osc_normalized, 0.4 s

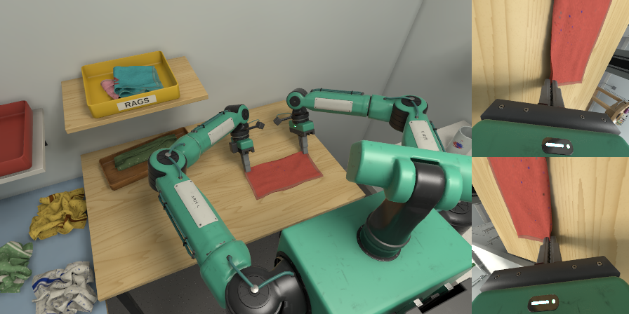R 579 -223 22, -51 0 -86, 86 0 -51, 3. L 580 26 24, -51 0 -86, -86 0 51, 3. Base. Camera -93 360 921, 62 -26 -74, -39 -92 1

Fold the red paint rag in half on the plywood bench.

[0.011, 0.001, 0.017, 0.007, 0.013, 0.000, 0.63, 0.016, -0.002, 0.020, 0.000, 0.000, 0.000, 0.64, 0.000, 0.000, 0.000]
